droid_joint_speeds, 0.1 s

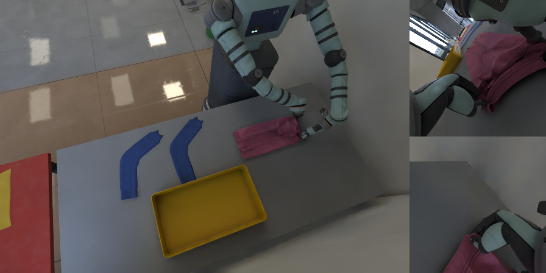R joints 71 -3 -83 42 106 -49 -26, 445 161 12, 0 -10 -99, 4 99 -10, 1, tips 14 36 101, 17 50 104, 3 51 103. L joints 61 29 -66 37 136 -62 -76, 585 151 21, 14 -6 -99, -8 99 -7, 1, tips 14 -36 101, 17 -50 104, 3 -50 104. Torso joints 314. Base. Camera 790 -562 998, -36 16 -92, 31 95 4

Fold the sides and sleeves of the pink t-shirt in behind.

[0.00, 0.05, -0.01, 0.07, -0.02, 0.01, 0.04, 1.00, 0.005, 0.029, -0.018, 0.000, -0.021, -0.014, 0.004, -0.021, -0.003, 0.00, 0.00, 0.00, 0.00, 0.00, 0.00, 0.00, 1.00, 0.005, -0.039, -0.022, -0.004, 0.026, -0.017, 0.004, 0.019, -0.008, 0.000, 0.000, 0.000, 0.00]
